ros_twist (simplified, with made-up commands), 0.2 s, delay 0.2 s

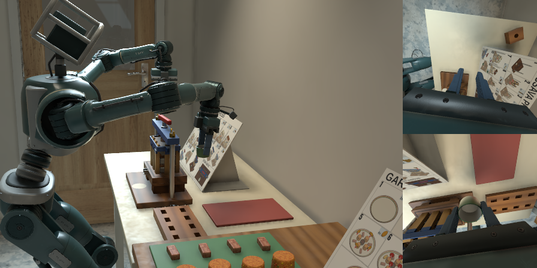R 498 -141 198, -13 -2 -99, 8 -100 1, 49. L 440 323 301, 0 0 -100, 99 -10 0, 30. Base. Camera 89 -1615 658, 25 93 -26, 97 -25 3

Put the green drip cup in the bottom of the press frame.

right_twist: {linear: {x: -0.110, y: 0.013, z: 0.157}, angular: {x: -0.03, y: -0.02, z: 1.23}}
right_gripper: {position: 0.040}
left_twist: {linear: {x: 0.000, y: 0.000, z: 0.000}, angular: {x: 0.00, y: 0.00, z: 0.00}}
left_gripper: {position: 0.030}
cmd_vel: {linear: {x: 0.000, y: 0.000}, angular: {z: 0.00}}
